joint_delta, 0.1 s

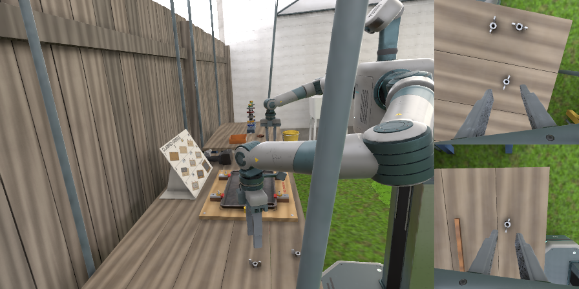R joints 67 82 -83 101 -96 76 118, 475 -585 889, 0 0 -100, -99 15 0, 34. L joints 73 67 -86 106 80 -80 60, 538 429 887, 0 0 -100, -34 94 0, 53. Torso joints 752. Base. Camera 488 1111 1372, 20 -94 -27, -98 -18 -8

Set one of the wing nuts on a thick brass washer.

R500500500500500501500500 L499494474492489529263500 B500500500
